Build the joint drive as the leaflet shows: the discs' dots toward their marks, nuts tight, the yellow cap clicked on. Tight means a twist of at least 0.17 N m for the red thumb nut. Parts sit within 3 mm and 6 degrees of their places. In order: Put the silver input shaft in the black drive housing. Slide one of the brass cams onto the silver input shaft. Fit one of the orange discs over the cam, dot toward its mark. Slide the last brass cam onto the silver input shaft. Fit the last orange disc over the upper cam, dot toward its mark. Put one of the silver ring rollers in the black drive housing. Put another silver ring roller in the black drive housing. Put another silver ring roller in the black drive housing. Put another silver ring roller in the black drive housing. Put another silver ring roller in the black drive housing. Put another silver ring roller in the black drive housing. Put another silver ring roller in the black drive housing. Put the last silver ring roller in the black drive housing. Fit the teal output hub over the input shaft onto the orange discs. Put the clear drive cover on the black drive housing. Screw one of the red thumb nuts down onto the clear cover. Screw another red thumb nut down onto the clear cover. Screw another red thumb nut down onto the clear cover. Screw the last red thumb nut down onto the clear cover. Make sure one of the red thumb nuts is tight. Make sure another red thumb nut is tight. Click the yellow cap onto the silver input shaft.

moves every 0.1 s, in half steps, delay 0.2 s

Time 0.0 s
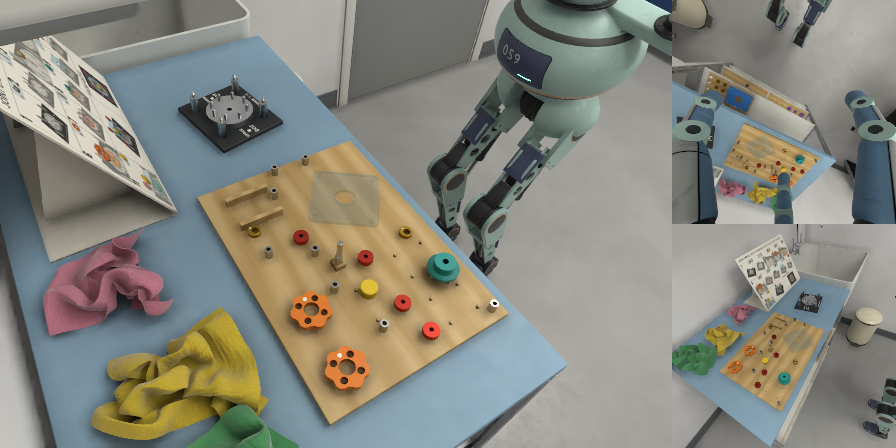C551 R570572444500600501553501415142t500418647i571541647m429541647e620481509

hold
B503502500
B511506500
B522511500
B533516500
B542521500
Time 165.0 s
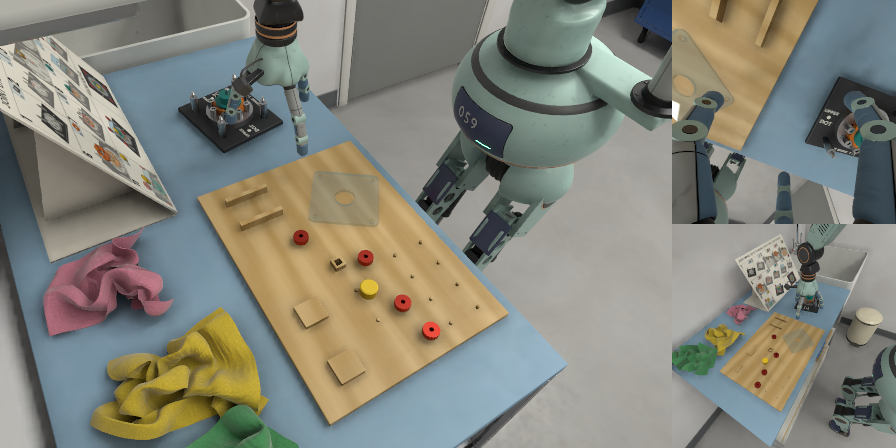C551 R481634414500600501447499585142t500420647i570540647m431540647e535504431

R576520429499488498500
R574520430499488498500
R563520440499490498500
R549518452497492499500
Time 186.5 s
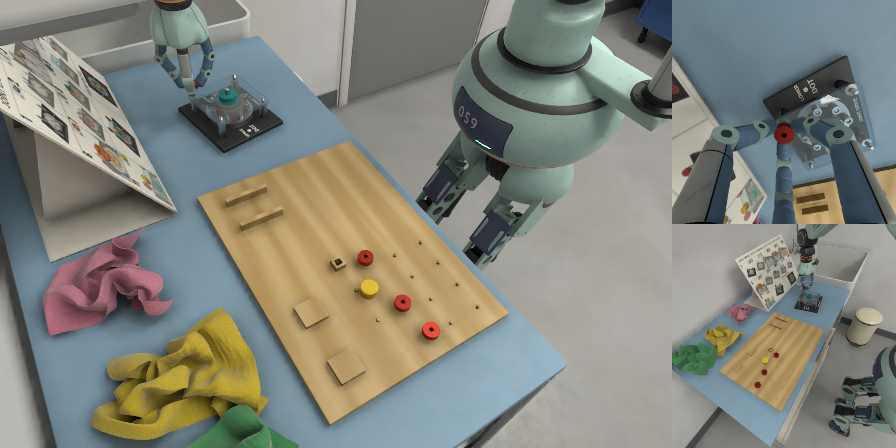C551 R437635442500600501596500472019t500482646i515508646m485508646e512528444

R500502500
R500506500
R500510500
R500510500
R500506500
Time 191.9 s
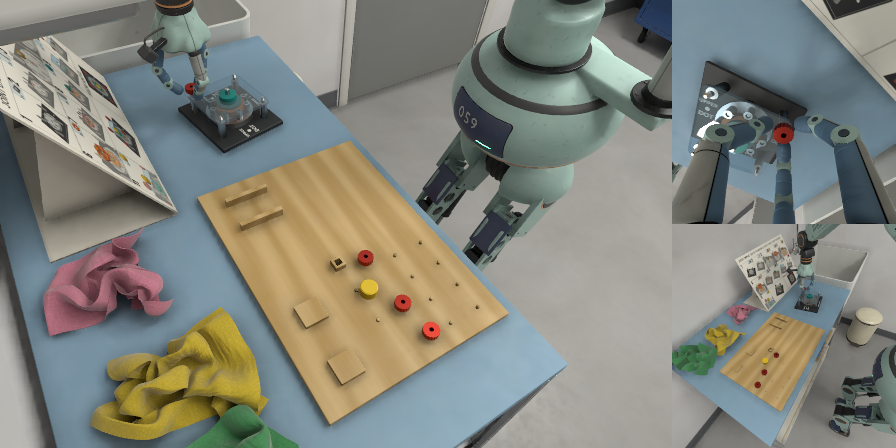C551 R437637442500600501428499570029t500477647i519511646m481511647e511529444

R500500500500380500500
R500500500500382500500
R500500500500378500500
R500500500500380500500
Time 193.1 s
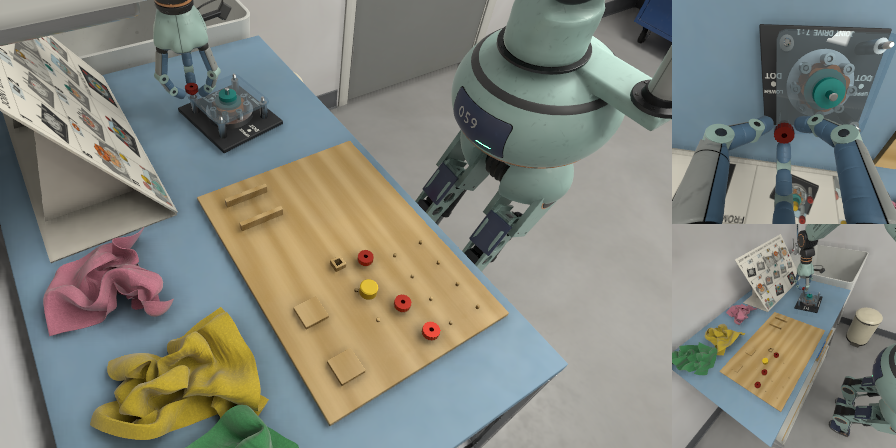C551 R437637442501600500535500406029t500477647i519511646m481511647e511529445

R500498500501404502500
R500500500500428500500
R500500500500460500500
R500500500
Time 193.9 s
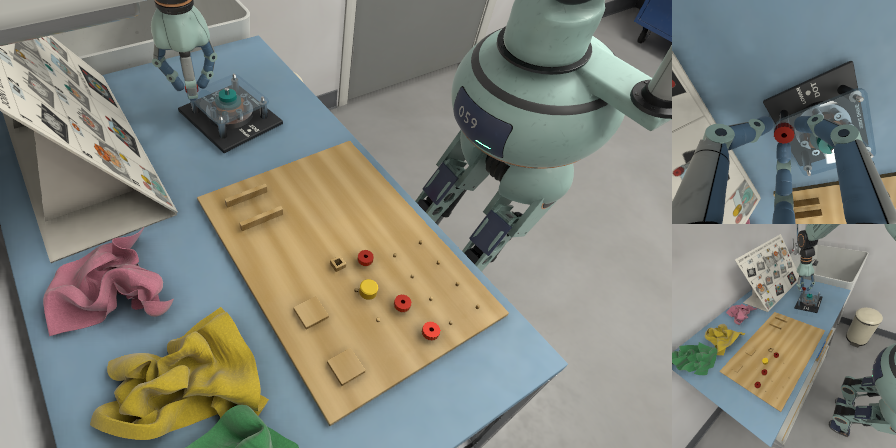C551 R437637442500600501598500478029t500477647i519511646m481511647e511529444

R500500500500502500500t500505500i496498500m505498500
R500500500500504500500t500505500i496497500m505497500
R500500500500516500500t500502499i497498499m503498498
R500500500500534500500t500505497i493496496m507495496
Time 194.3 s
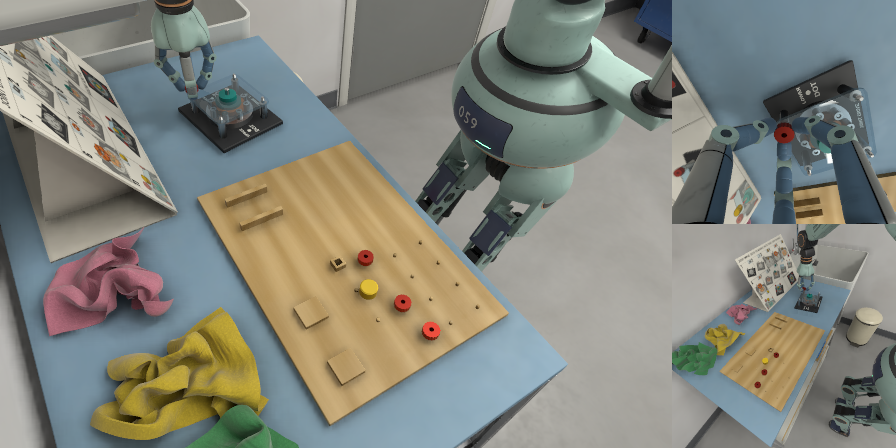C551 R437637442500600501597500477021t500482647i516510647m484509647e511529444

R500502500500568500500t500507496i490495494m510493494
R500500500500602500500
R500500500500618500500
R500500500500620500500
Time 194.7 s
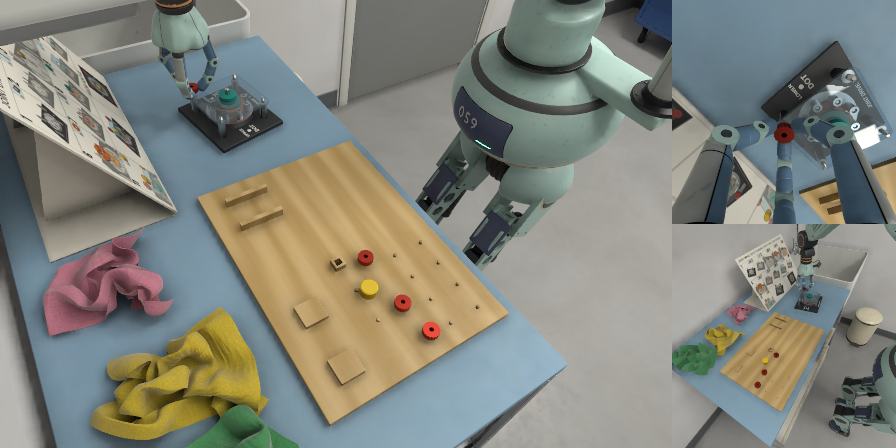C551 R437637442500600501582500442019t500483646i515509646m486509646e511529444

R500500500500618500500
R500500500500620500500m508494495
R500500500500620500500
R500500500500620500500
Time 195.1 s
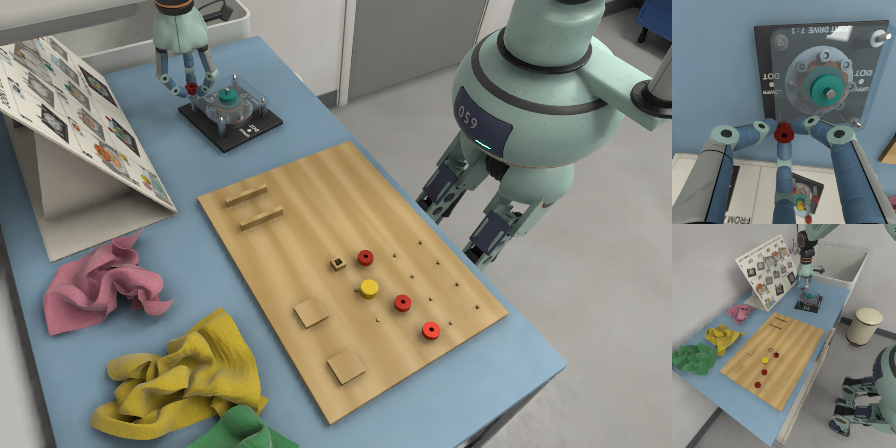C551 R437637442500600501507501400019t500482646i515509646m486509646e511529444

R500498500498620501500
R500498500498620501500
R500500500500620500500
R500500500500620500500
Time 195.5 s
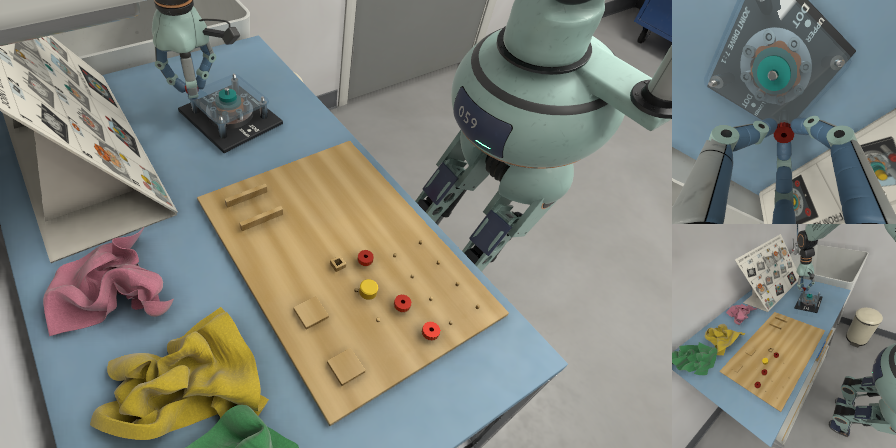C551 R437637442500600501426501433019t500482646i515509646m486509646e511529444

R500498500500620500500
R500498500498620501500
R500500500498620501500
R500500500500620500500
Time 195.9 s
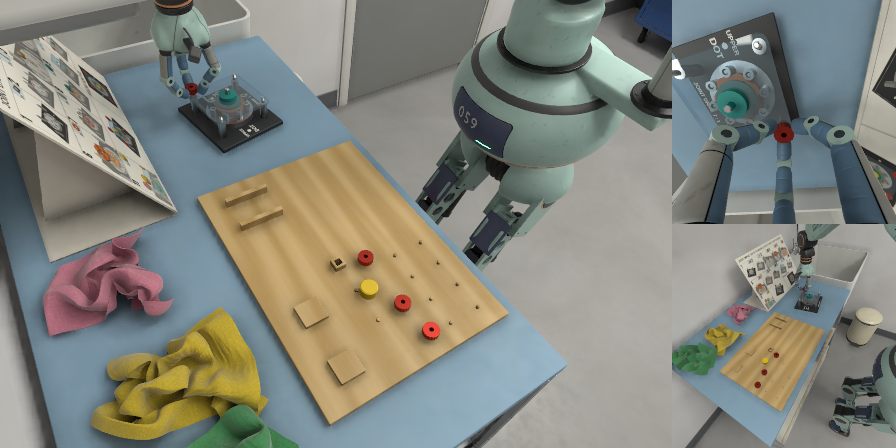C551 R437637442501600501401500516019t500482646i515509646m485509646e511529444

R500500500500618500500
R500500500500620500500
R500498500500620500500
R500498500500620500500
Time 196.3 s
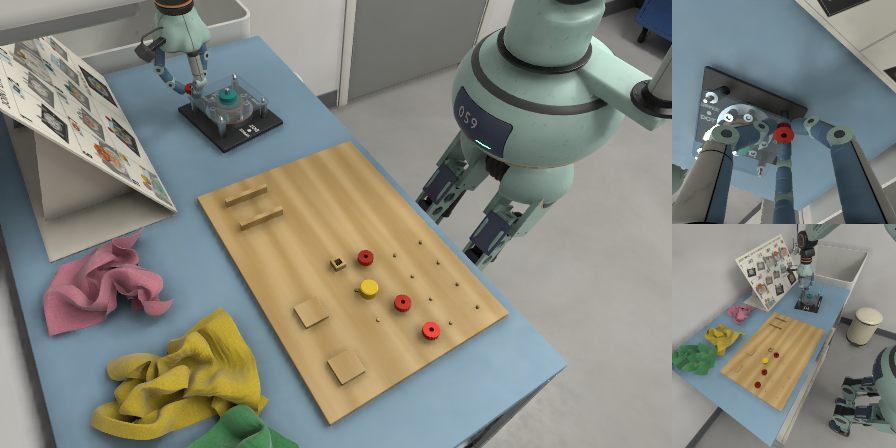C551 R437637442500600500450500587019t500482646i515509646m485509646e511529444

R500500500500622500500
R500500500500620500500
R500498500500620500500
R500498500500616500500
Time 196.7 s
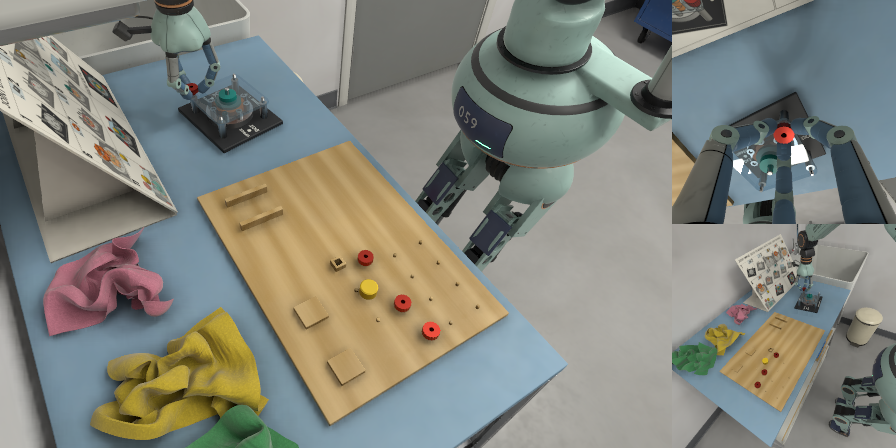C551 R437637442501600500538500593019t500482646i515509646m485509646e511529444

R500500500500598500500
R500500500502572499500
R500498500502538499500
hold
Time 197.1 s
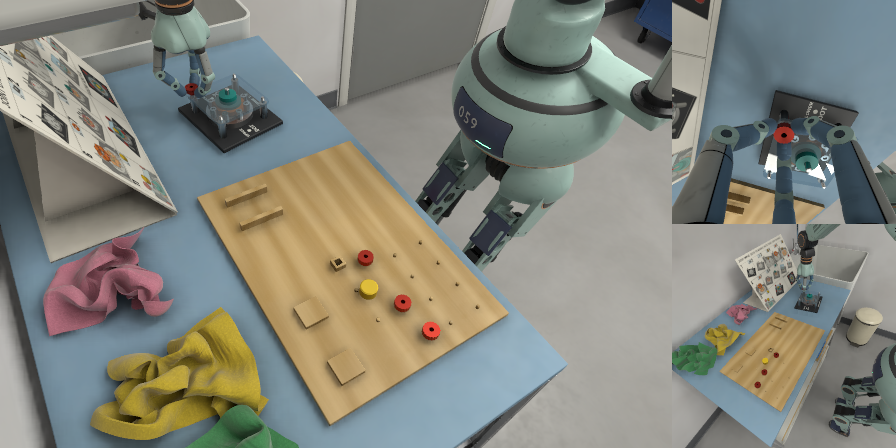C551 R437637442500600500592500540019t500482646i515509646m485509646e511529445

R500500500500502500500
hold
hold
R498498501500498500500t500506497i494496497m506495497
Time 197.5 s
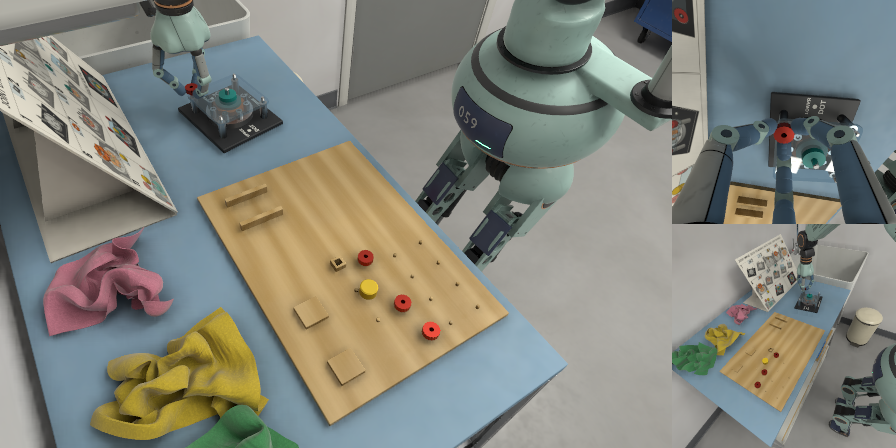C551 R437637442501600501596499529019t500482646i515509646m485509646e511529444

R498498501500496500500t500502499i498499499m502498499
R500500500500484500500t500499500i501500500m499500500
R500500500500466500500t500496500i503501500m498501500
R500500500500432500500m498502500
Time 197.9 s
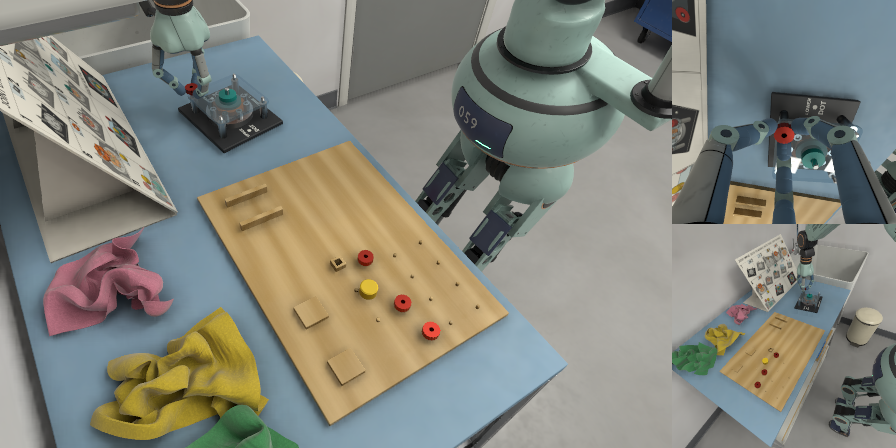C551 R437637442501600501595499532020t500482646i516509646m485509646e511529444

R500500500500398500500i502501500
R500500500500382500500
R500500500500382500500m499501500
R500500500500380500500t500499500
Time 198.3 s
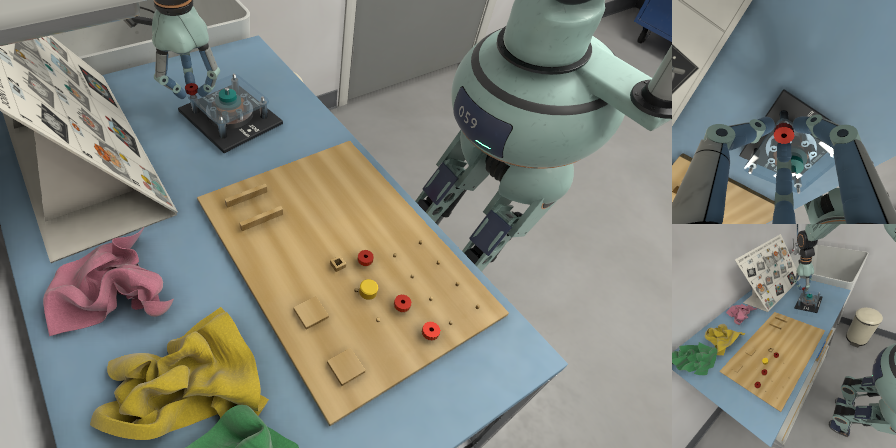C551 R437637442501600501561499579026t500479646i518510646m482511647e511529444

R500500500500380500500i501500500m499500500
R500500500500380500500m499500500
R500500500500380500500
R500500500499380498500
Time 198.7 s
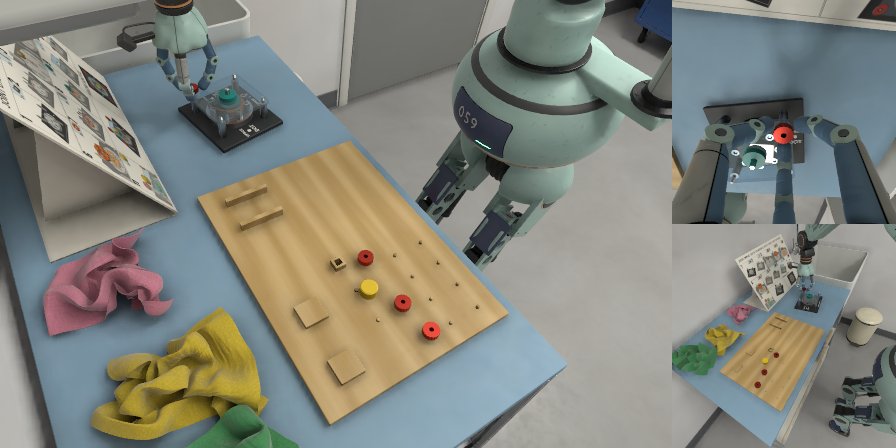C551 R437637442500600501477499597028t500478646i519511646m482511647e511529444

R500500500499382498500
R500500500500380500500
R501500502500378500500
R500500500500378500500
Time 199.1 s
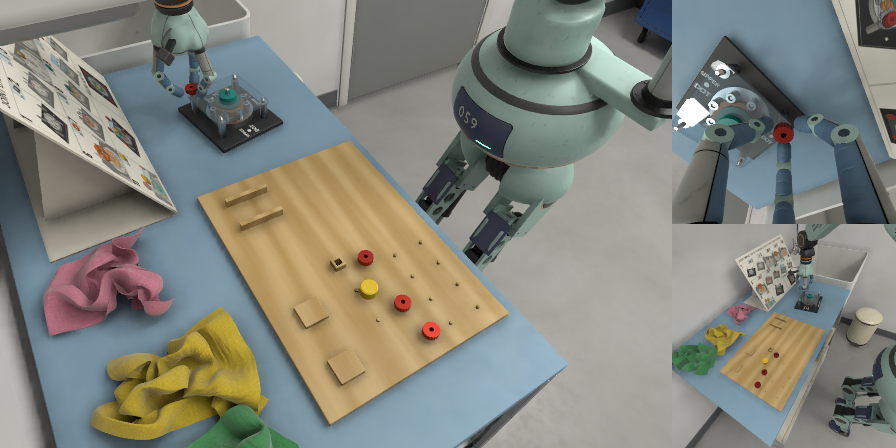C551 R437637442501600501410500543028t500478646i519511646m481511647e511529444

R500500500500382500500
R500500500500380500500
R500500500500380500500
R500500500500382500500
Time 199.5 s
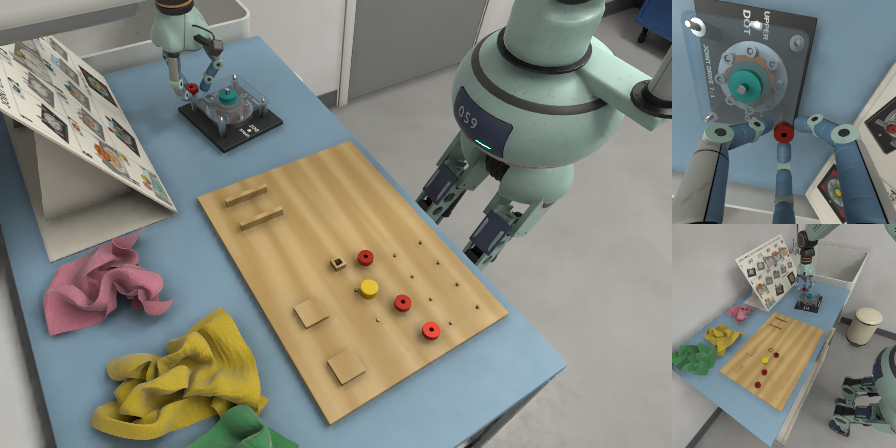C551 R437637442500600500411500455028t500478646i519511646m481511647e511529444

R500500500500382500500
R500500500500380500500
R500500500500382500500
R500500500500380500500
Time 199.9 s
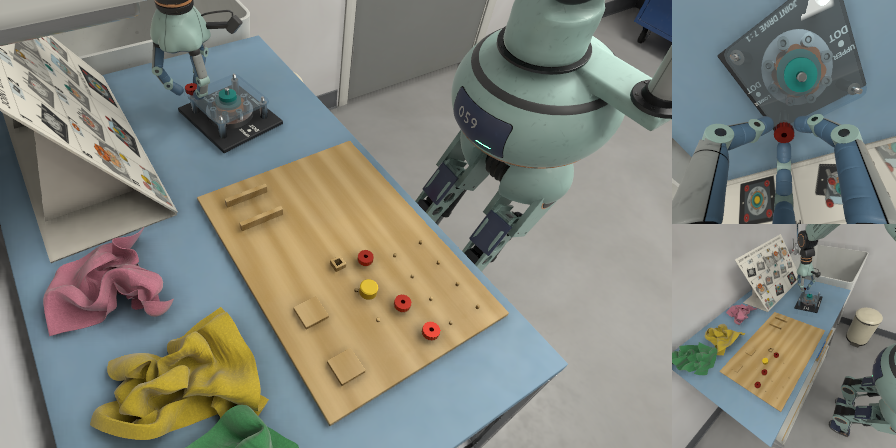C551 R437637442500600500479500402028t500478646i519511646m481511647e511529444

R500500500501378502500
R500500500501380502500
R500500500500384500500
R500500500500404500500
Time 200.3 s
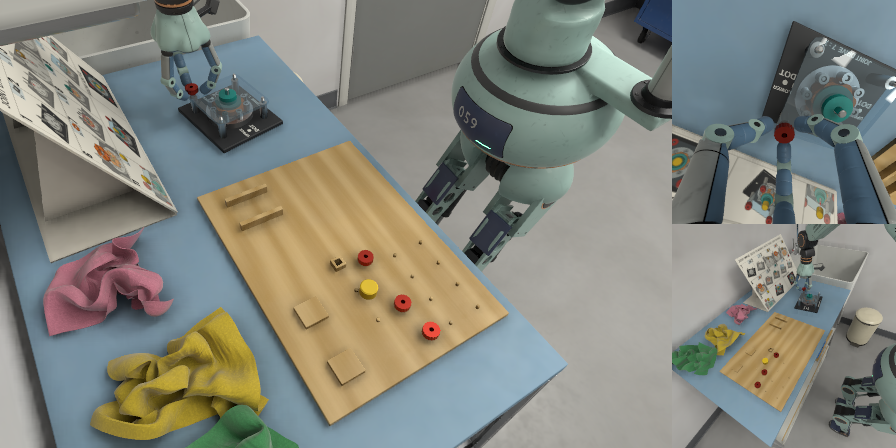C551 R437637442500600500564500423028t500478646i519511646m481511647e511529444

R500500500500428500500
R500500500500460500500
R500500500
hold
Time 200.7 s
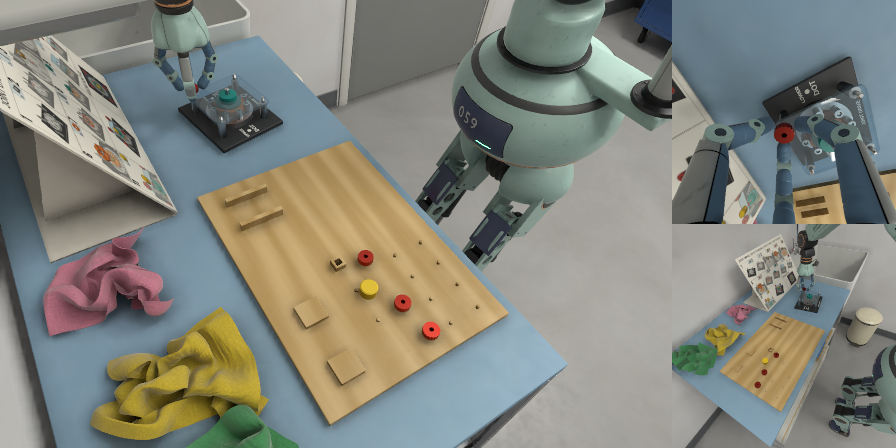C551 R437637442501600500597499476028t500478646i519511646m481511647e511529444

hold
Rt500509500i496498500m504497500
hold
Rt500504500m504498500
R500500500500504500500t500498500i496498500m505498500
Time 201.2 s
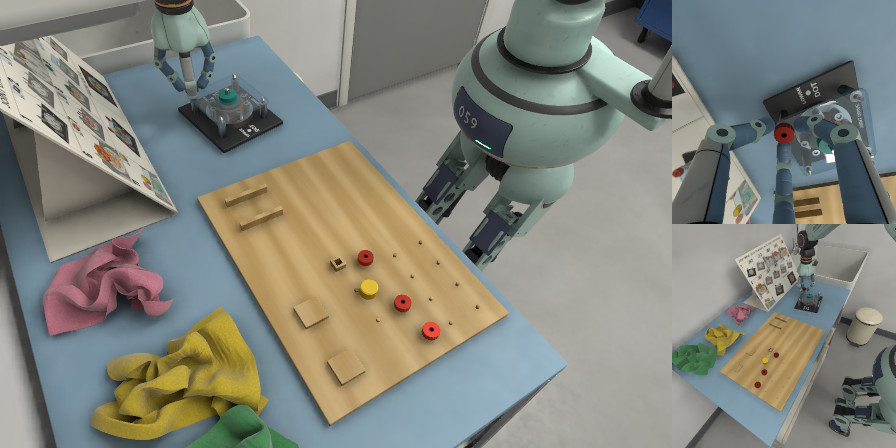C551 R437637442501600500598499478024t500481646i518510646m482510647e511529445

R502500499500516500500t500503498i497498498m504498498
R500500500500534500500t500508497i493496496m508495496
R500500500500568500500t500510496i491496495m509494494
R500500500500602500500m508494495
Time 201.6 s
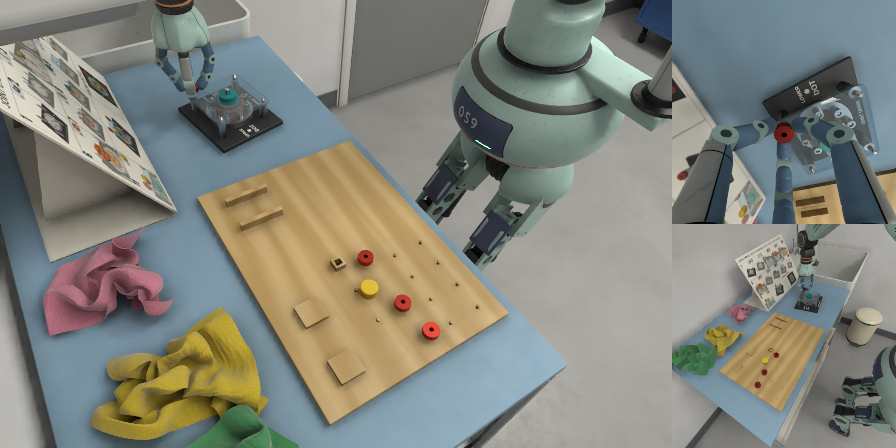C551 R437637442500600500595500470020t500482647i517508647m485509647e511529444

R500500500500618500500i491496496
R500500500500618500500
R500500500500618500500t500508497
R500500500500620500500
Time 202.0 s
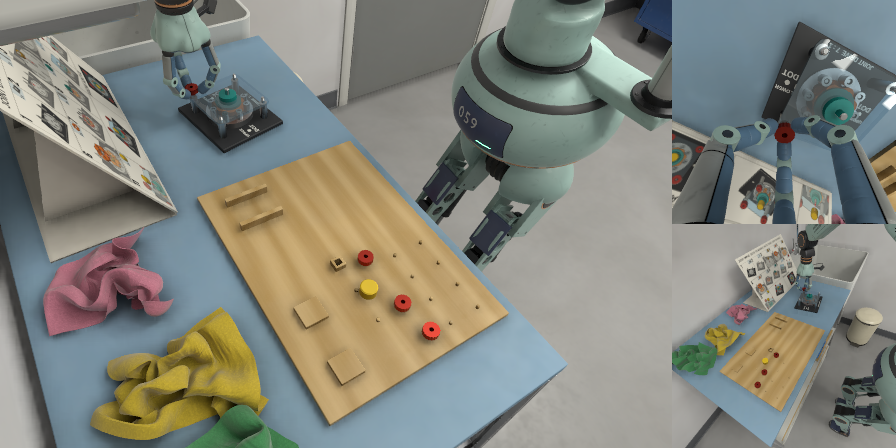C551 R437637442500600500549500413019t500483646i516509646m485509646e511529444

R500500500499622498500
R500500500499620498500
R500500500500620500500
R499500498500620500500
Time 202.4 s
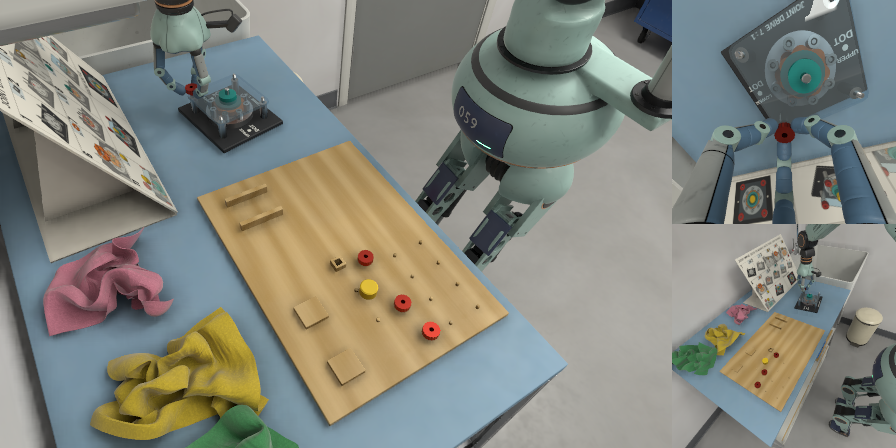C551 R437637442501600500463501407019t500483646i516509646m485509646e511529444

R499500498500620500500
R500500500500620500500
R500500500500618500500
R500500500500620500500
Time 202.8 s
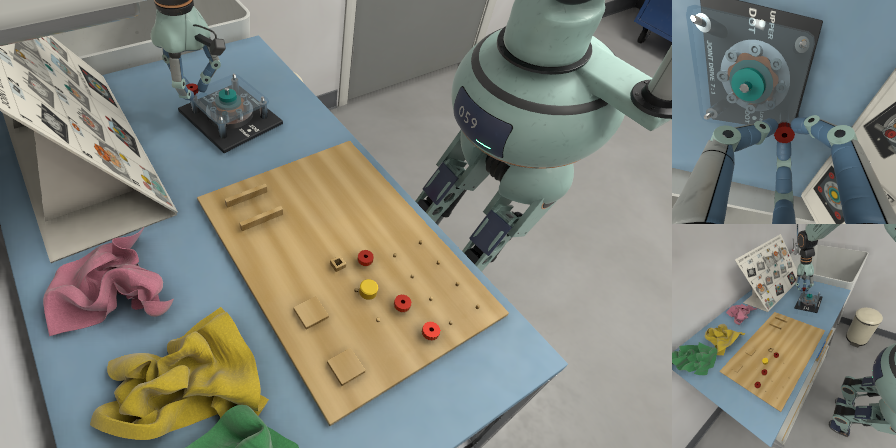C551 R437637442501600501404501471019t500483647i516509646m485508646e511529444

R498500501500622500500
R498500501500622500500m507493496
R498500501501620502500
R498500501501622502500
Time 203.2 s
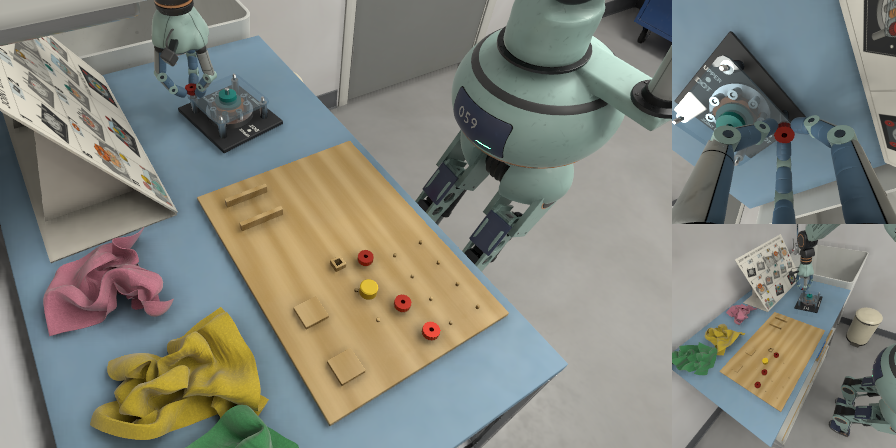C551 R437637442501600500417501556019t500483647i516509646m485508646e511529444

R500500500500622500500
R500500500500620500500
R500500500500620500500
R500500500500620500500
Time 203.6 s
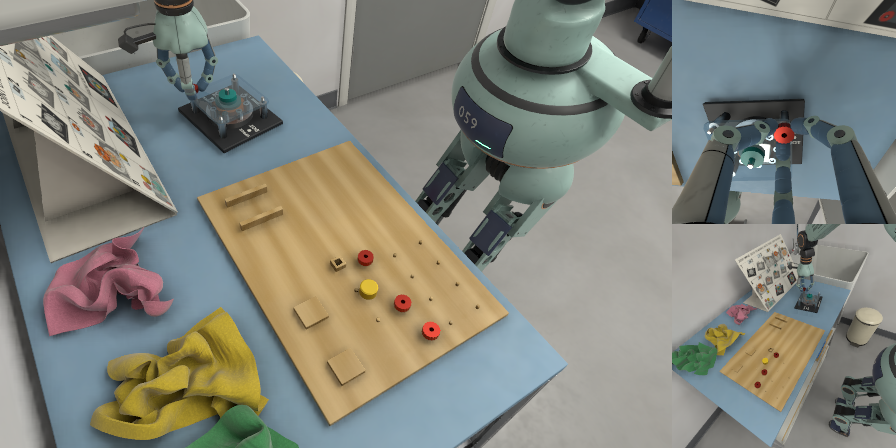C551 R437637442501600500493500600019t500483647i516509646m484508646e511529444

R501500502500618500500
R501500502500616500500i492495496m508495496
R500500500500596500500
R500500500502572499500
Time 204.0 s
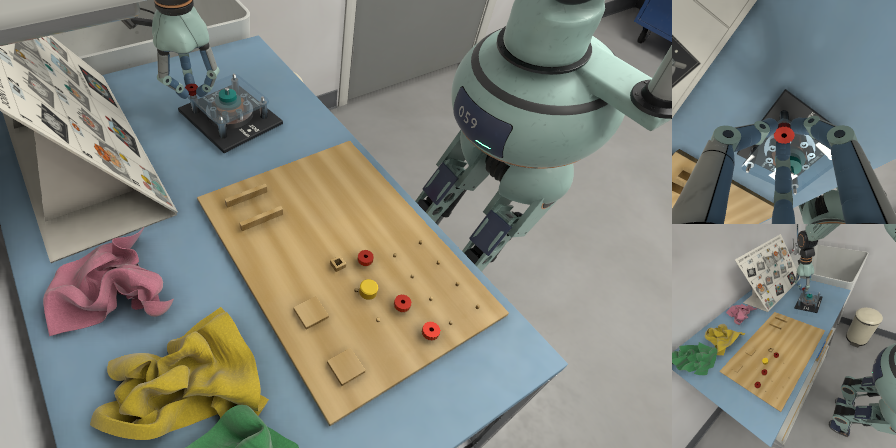C551 R437637442500600500573500568019t500483647i516509646m484508646e511529444

R500500500502540499500
hold
hold
hold
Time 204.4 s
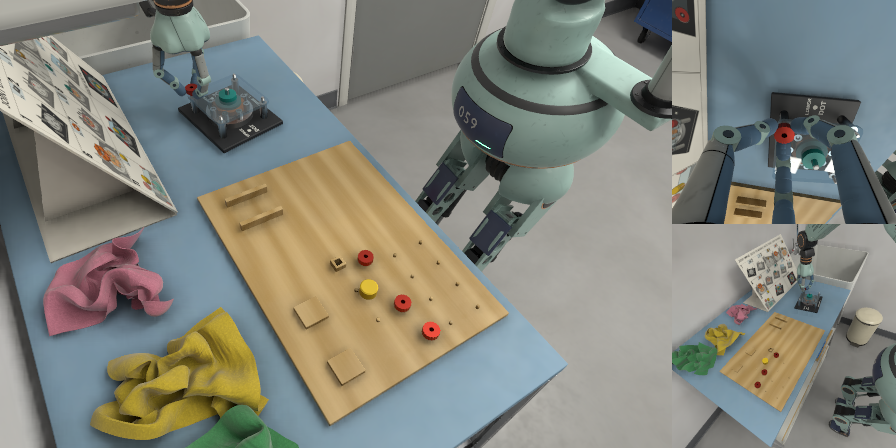C551 R437637442501600501595499530019t500483647i516508646m485508646e511529444

Rt500504498i496497498m504497498
R501500502500496500500t500499500i499500500m501500500
R501500502500484500500t500498500i502501500m498501500
R500500500500466500500t500496500i504502500m497502500
R500500500500430500500
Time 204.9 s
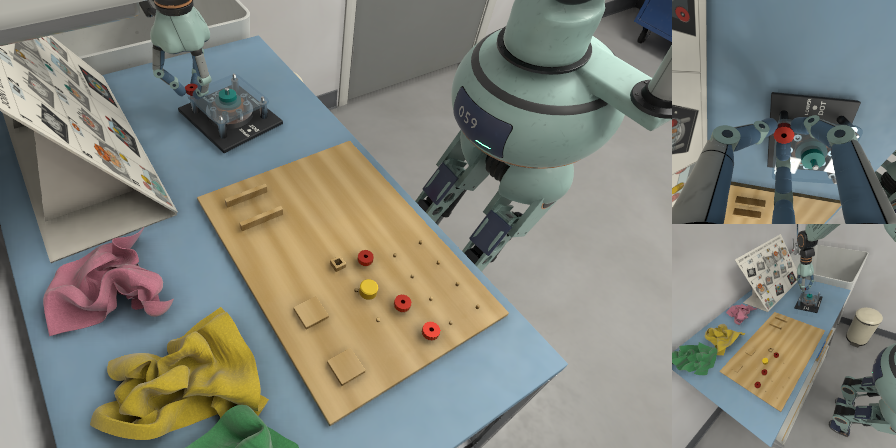C551 R437637442501600501595499533021t500482647i516509646m484508647e511529444

R500500500500398500500i501501500m498502500
R500500500500384500500t500498500
R500500500500382500500i500501500
R500500500500380500500
